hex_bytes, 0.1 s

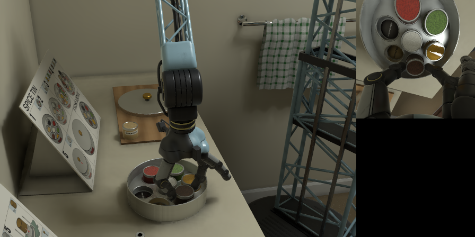R 26 647 837, 4 100 3, 84 -5 55, 45, tips 0 -36 176, 30 113 166, 0 33 178, -30 113 166. Camera 711, 1 47 88, 100 -2 0

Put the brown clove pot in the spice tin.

8017F882B800800800CC9800800800800800800800800800800800800
